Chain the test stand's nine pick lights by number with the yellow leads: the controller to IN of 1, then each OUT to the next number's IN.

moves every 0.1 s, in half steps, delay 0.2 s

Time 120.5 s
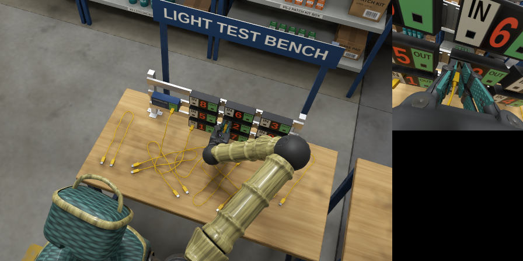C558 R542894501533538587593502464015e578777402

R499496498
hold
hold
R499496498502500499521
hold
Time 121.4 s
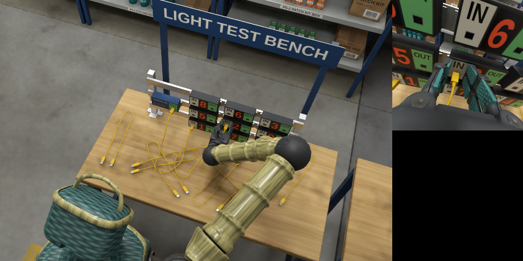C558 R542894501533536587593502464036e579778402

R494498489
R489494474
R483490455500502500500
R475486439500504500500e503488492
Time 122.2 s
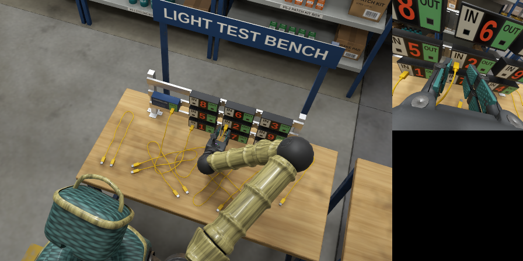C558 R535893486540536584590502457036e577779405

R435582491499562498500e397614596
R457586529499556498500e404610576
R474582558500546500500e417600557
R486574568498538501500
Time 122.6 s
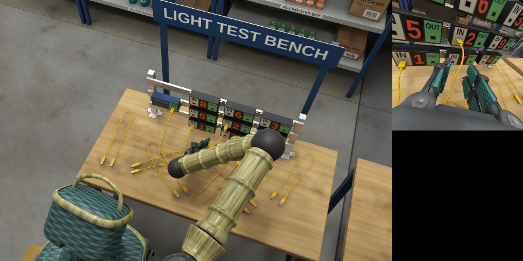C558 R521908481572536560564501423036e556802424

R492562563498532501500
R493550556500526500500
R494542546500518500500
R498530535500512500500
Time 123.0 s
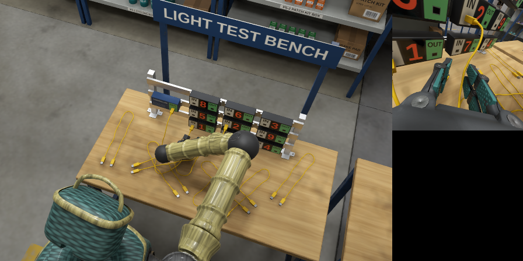C558 R518924495586536537539500408036e542820431

R499520523501510502500
R497514515501506502500
R497508508
R498504505500500500500
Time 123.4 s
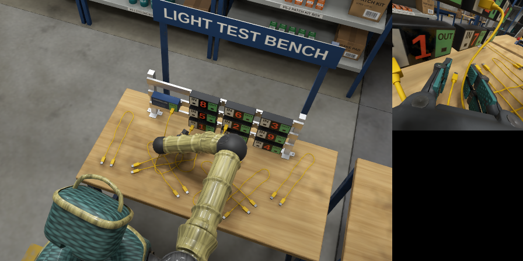C558 R517930502589536528529500404036e536826433

R499502503
hold
hold
hold
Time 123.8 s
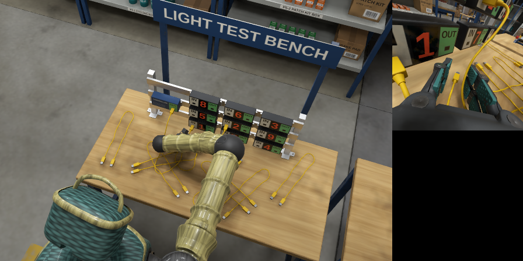C558 R517931503589536527529500404036e535827433

R511518499497500511491
R521534498493500522500
R528530501495500516500
R525518505
R516512505
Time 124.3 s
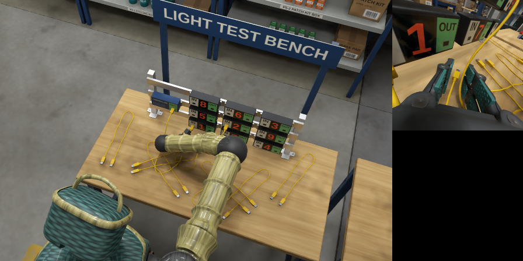C558 R520935503585545526529500404027e540828431

R509506504
R505504502
R504502500
hold
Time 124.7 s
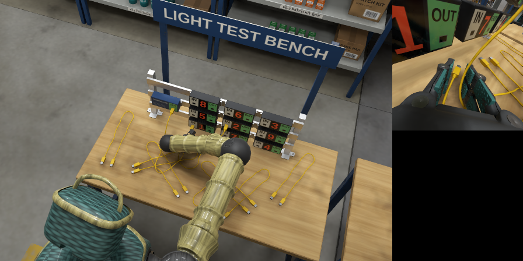C558 R523937504585546526529500404027e541829430

hold
hold
R493490499500502500509
R487480497
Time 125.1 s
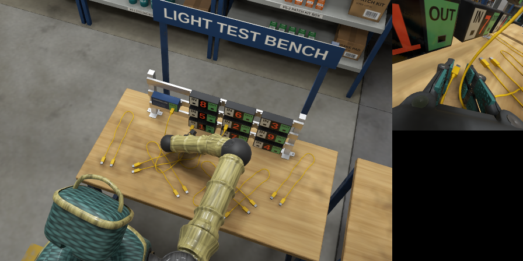C558 R524938503585546526529500404027e541829430

R479472498
R473470496
R475476495
R482482496
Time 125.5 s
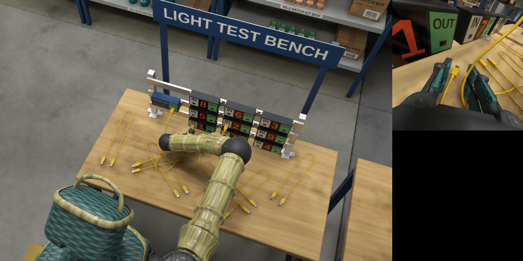C558 R520933503585546526529500404036e541826431

R488488499
R494492501
R496496500
hold
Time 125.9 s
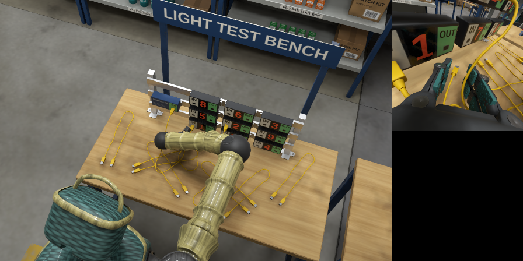C558 R517930502585546525528500404036e540824432

hold
R500498500
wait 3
R519518506501500497492
R536536513502500495500
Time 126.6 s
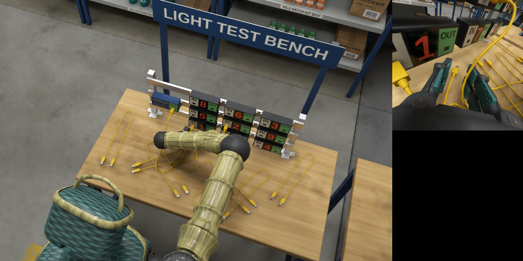C558 R516929502585546525528500404036e540824432

R540538513
R532528510501498497500
R524516508
R516510505
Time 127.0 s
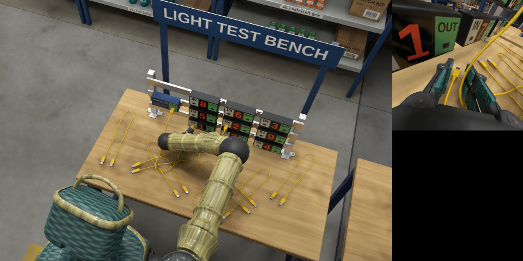C558 R524936505586544526528500404028e540829431

R510506502
R504504500
hold
hold
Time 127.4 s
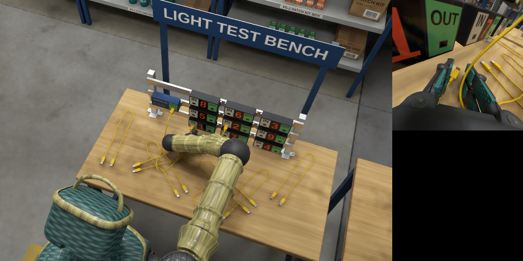C558 R527938506586543526529500404028e541830431

hold
hold
R504500507502502495500
R508500512503502489500
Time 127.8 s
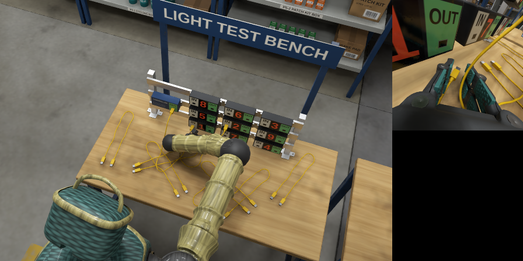C558 R527938506586543526529500404028e541830431

R506502508503500489500
R503500505
R502500504501500497500
hold
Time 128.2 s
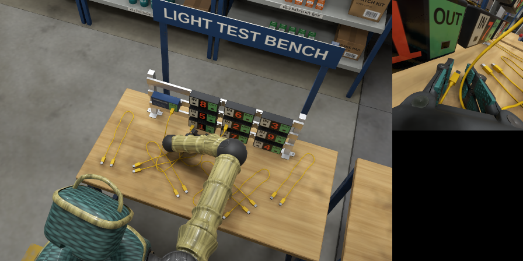C558 R528938507589537527529500404028e538831431

R498500501
hold
hold
hold
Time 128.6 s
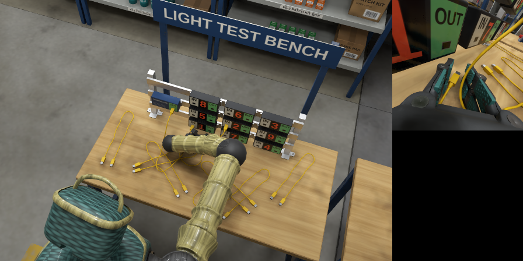C558 R528938508589537527529500404028e537832432

R500500500500500500472
hold
hold
hold
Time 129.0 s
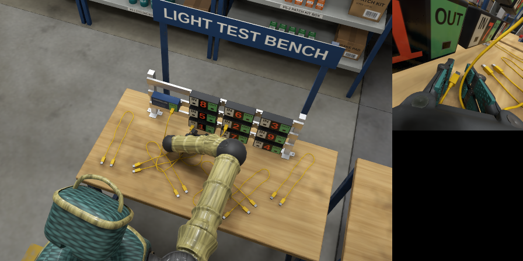C558 R528938508589537528529501404015e537831432

hold
hold
R491484478
R482468453
R474458432499494498500
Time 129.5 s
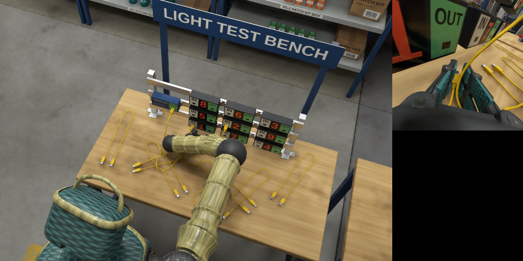C558 R528937506589537528529501404015e539830431

R468456420499482498500
R459456411501464497500
R458456409503448496500
R465458437503434496500
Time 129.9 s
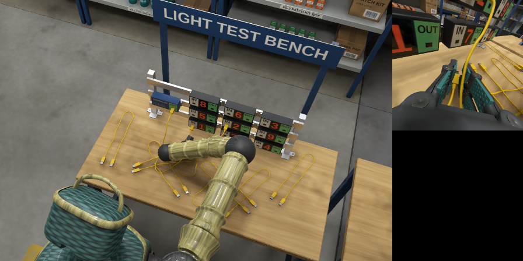C558 R520928489584536541544500410015e547819429

R477462478503426496500e530416484
R494472528503426496500e529416483
R510480567503434496500e530432480
R517488577502454499500e522454482
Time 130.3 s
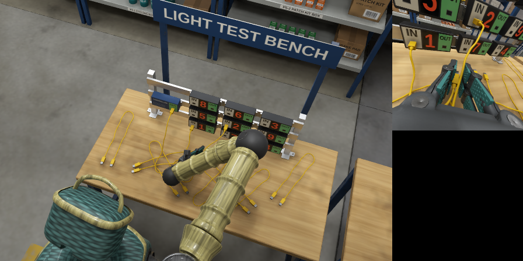C558 R516920484552533579583500445015e554802425

R520496569500472500500e514474488
R519496553
R514494540500496500500
R510500524
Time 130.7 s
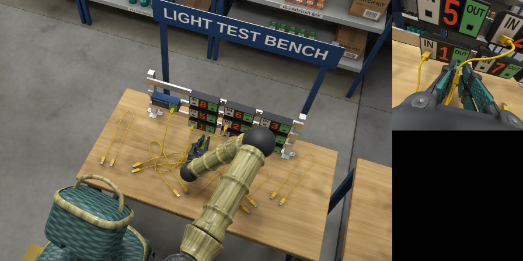C558 R520918499532532589594501466015e557796423

R506498517
R503498510
R500500504
hold
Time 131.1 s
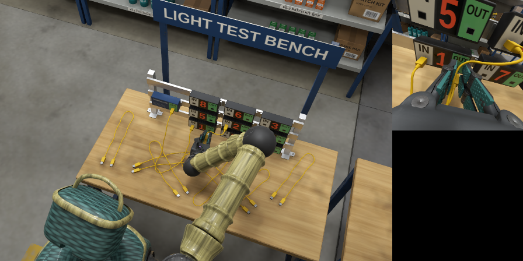C558 R521918503532532589594501466015e557796423

hold
hold
R489498479
R478498457
R470498441499500498500e495500503
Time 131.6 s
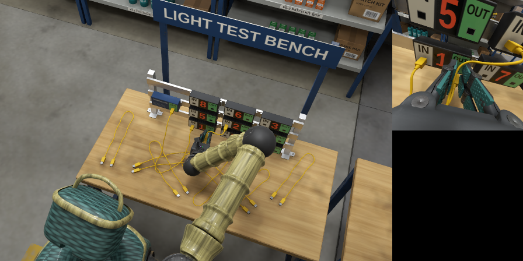C558 R521918503532532589594501466015e557796423

R461498441497500499500e484500508
R450498477
R450500521
R474500554
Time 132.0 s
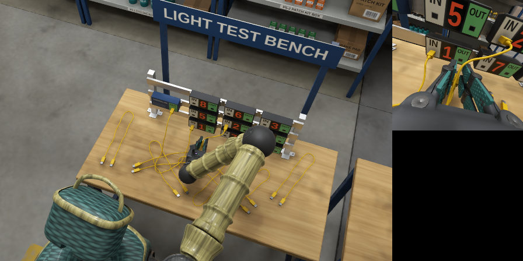C558 R514918491532533589594500466015e555796424

R507500566
R535500550e505494497
R548500523
R545498504
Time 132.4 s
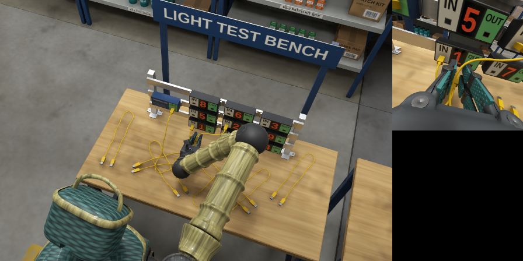C558 R511918503533533589594500466015e552797426

R534500496
R522498495
R513498495
R507498496
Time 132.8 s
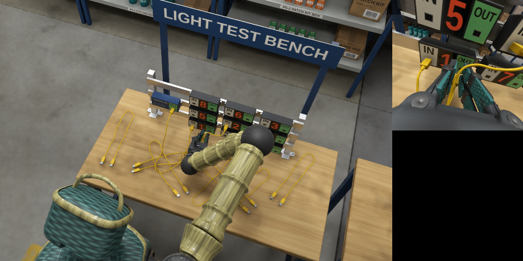C558 R520918504532533589594500466015e557796423

hold
hold
R500500500
hold
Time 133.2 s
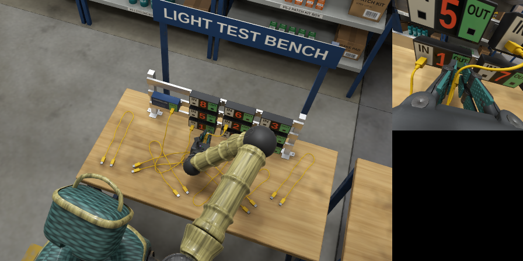C558 R521918503532533589594500466015e558795423

R500498500
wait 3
R500498504
R502498508
R503498510
R505498509
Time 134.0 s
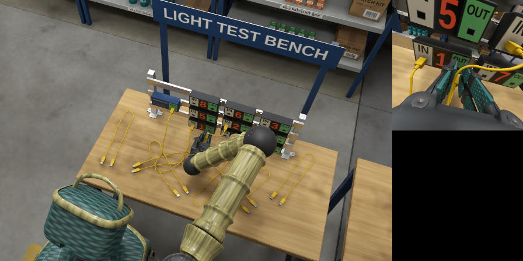C558 R522918504532533589594500466015e558795423

R505498509
R503498510
R503500510
R503500510
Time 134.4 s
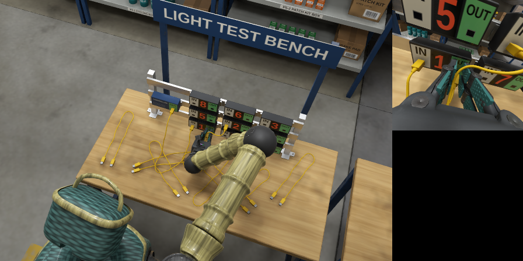C558 R523918506532533589594500466015e558795423

R504500512
R506500515
R504500516e491498505
R506500520
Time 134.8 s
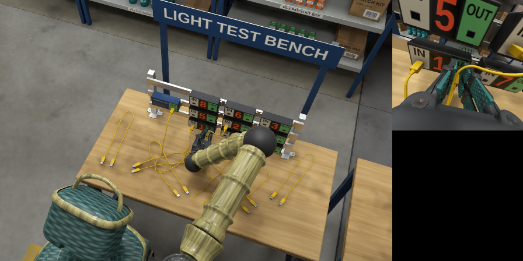C558 R523918507532534588594500466015e558795423

R501502502500500500500
R500500500502500499500
hold
R500500500
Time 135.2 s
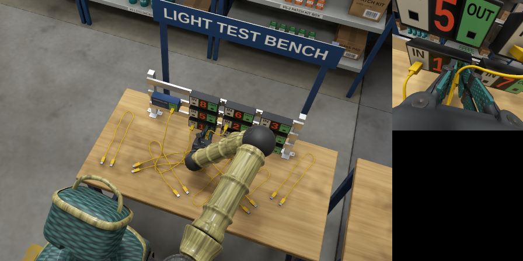C558 R523918508532534588594500466015e557795423

hold
hold
R500500500501500502510
R500500500503500501507
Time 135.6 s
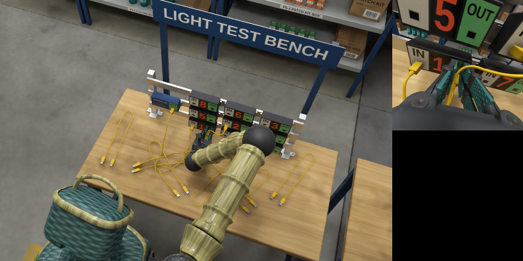C558 R523918508532534588594499466015e557795423

R500500500502500499500
hold
hold
hold
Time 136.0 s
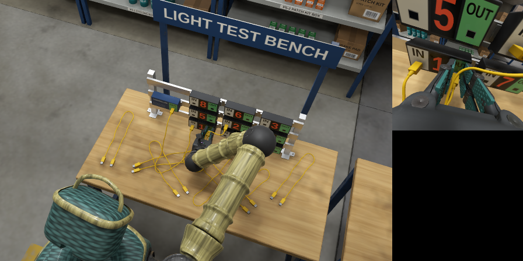C558 R523918508532533589594500466022e557795423

R499500498
R496500493508500498500
R494500489515500494500
R494502488519500493500
R496502488517500494500
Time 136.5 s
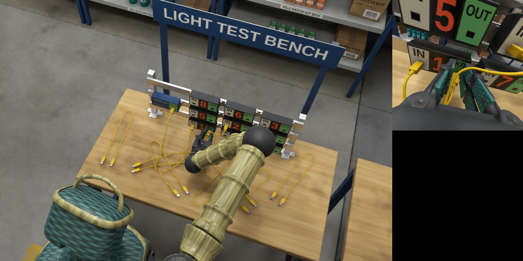C558 R523918507533528590594500466022e557798424

R498502492512500496500
R497500495508500498500
hold
hold
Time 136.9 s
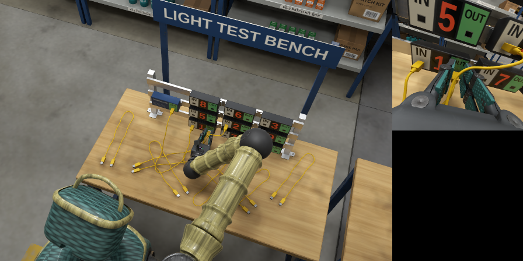C558 R522918505533518593594500466022e556803425

hold
R500500500499502498478
hold
R498500501500500500500
hold
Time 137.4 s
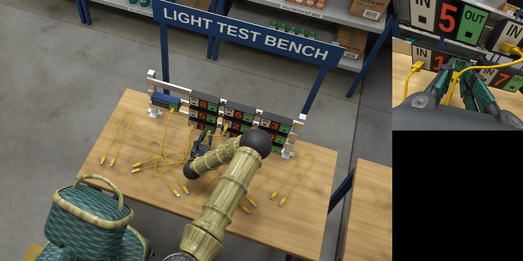C558 R522918505534517592594500465019e555803425

hold
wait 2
R500500504
R503500510
R505500513
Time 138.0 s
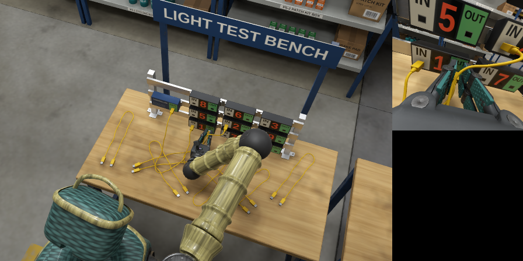C558 R522918505534517592594500465015e555803425

R505500518
R507500521
R508500525
R512500528
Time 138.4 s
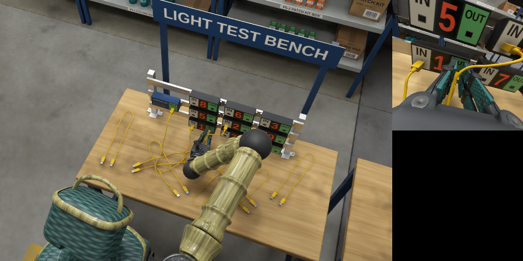C558 R522918505534519592594500465015e555803425

R513500529
R511500526
hold
R509500522
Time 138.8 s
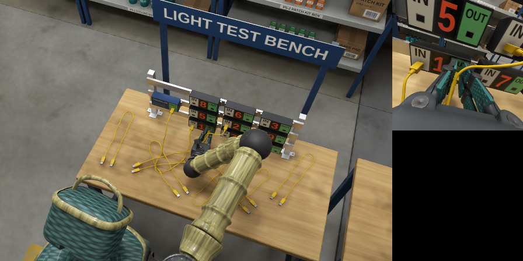C558 R523918506534519592594500466015e555803425

R508500516
R506500512
R504500507
R502500504
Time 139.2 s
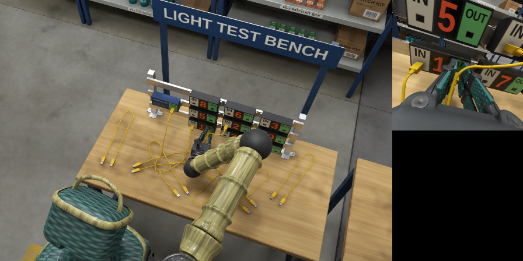C558 R523918507534519592594500466015e556803425

R500500500
hold
hold
R500498500502500499540
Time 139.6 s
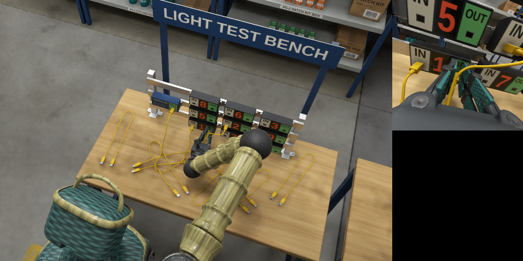C558 R523919506534518592594500466015e556803425

R500498500502500499540
R500500500500500500540
R500500500500500500524
hold
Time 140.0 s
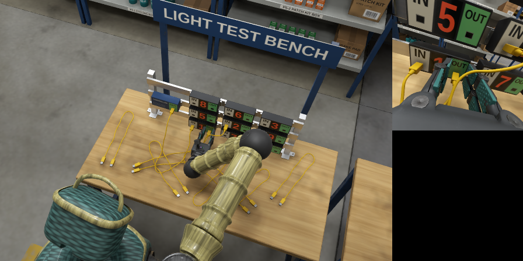C558 R523918507534517593594500466049e556803425

hold
R499500498
hold
R495498491
R489496474e498494501
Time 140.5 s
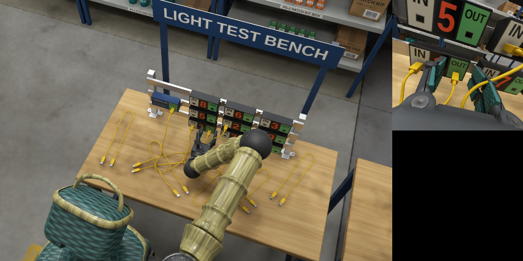C558 R523918506534517593594500466060e556803425

R482492453e498490501
R475490434
R470490416
R468490399500502500500e511500494
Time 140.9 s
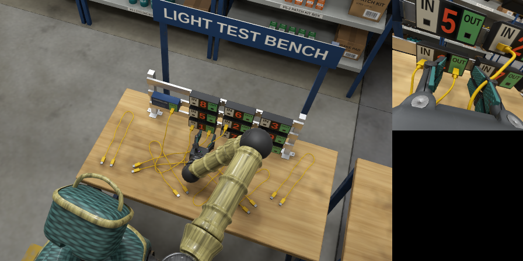C558 R519917497534517593594500466060e556802424

R479488389498506501500e510506493
R504490385496514502500e528506484
R536498400495520503500e543510474
R573508442493526504500e551508464
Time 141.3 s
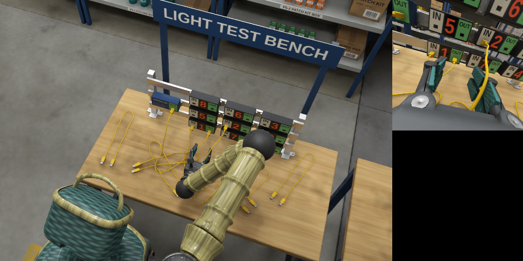C558 R516915473538520590592500461060e560802422

R592520491493526504500e550500465
R589524537494520505500e534496474
R576520564496516505500e522498482
R563522562495512503500e512504489
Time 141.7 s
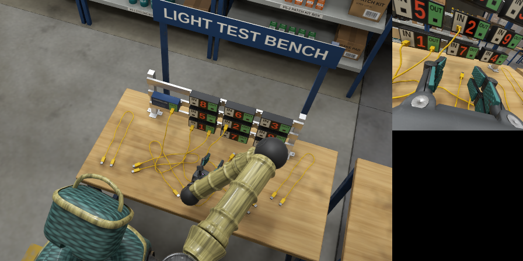C558 R533918470552526582584501446060e569802415

R553514551496510502500e508500494
R540512538496506502500
R525508527498504501500
R516504519
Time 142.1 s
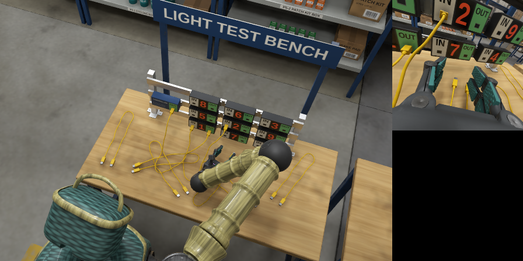C558 R545922481557529577580500440060e572803413

R510502511498502501500
R505502504
R501500502
hold
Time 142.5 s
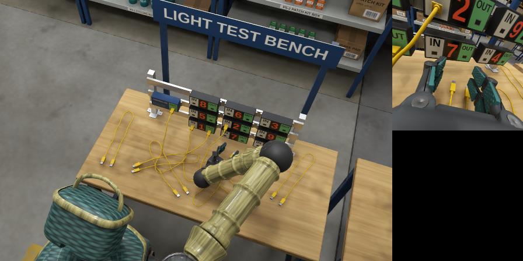C558 R548923484559530575579500439060e572804413

hold
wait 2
R506522503500500500465
R513546507
R515556508
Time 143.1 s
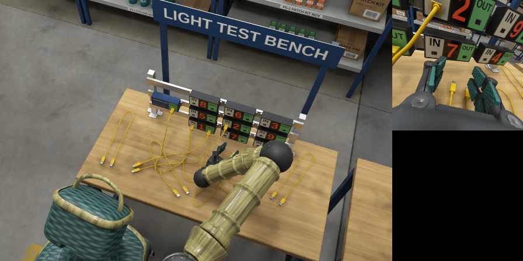C558 R549925484558530576579500439055e572805413

R514552506
R508540503
R502528499
R500518500e490510507
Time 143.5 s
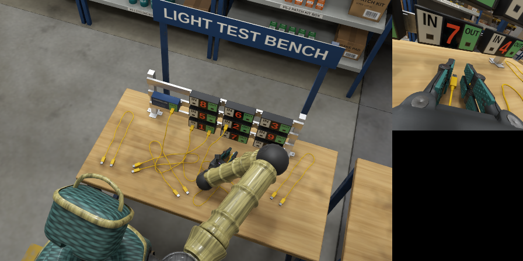C558 R552936486558530576579500439025e570814414

R500512500
R500506500
R499504498
hold
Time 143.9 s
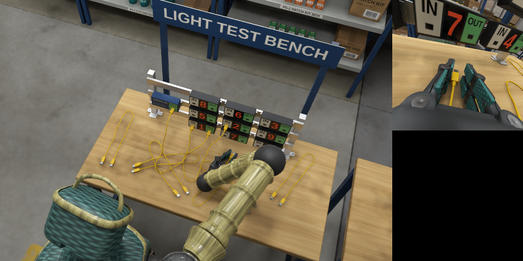C558 R552939486558530576579500439025e569816415

hold
hold
R497502499498500501475
hold
hold
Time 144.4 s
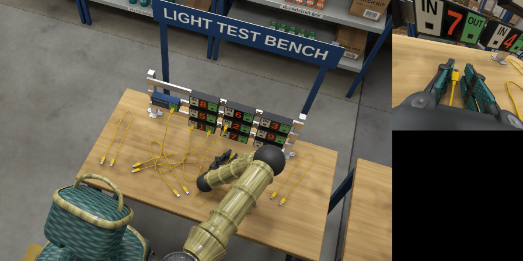C558 R552939486558529576579500439025e569816415

hold
hold
hold
R500474500
R499442498501496502500
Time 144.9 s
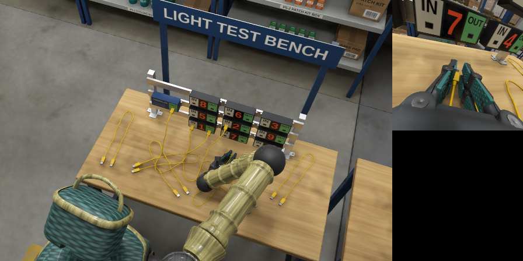C558 R552939486559530575579500439015e569816415

R503416492502492499500
R509404482502486499500e538416465
R511394478502480499500
R512390476502478499500
